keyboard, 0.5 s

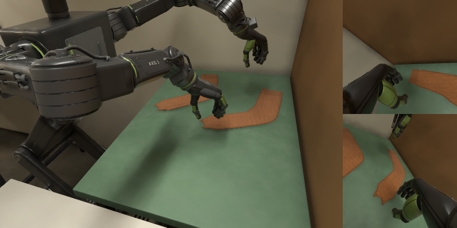R 83 398 602, 4 100 0, 97 -4 25, 38, tips 15 20 124, 21 74 126, 4 73 125, -12 73 122, -28 76 109. L 289 327 825, 4 100 1, -94 4 -34, 39, tips 15 -20 124, 21 -74 126, 4 -72 125, -12 -73 122, -27 -77 109. Base. Camera 1271, -4 55 84, 100 7 0

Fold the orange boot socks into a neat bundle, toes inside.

R> d15 f13 w29 e5 x15 thumb 0 7 -1 index 0 -4 0 middle 0 -2 0 ring 0 -1 0 L> d48 f44 w2 q10 x15 thumb 1 -7 -1 index 0 4 -1 middle 0 2 0 ring 0 1 0 little 0 3 0
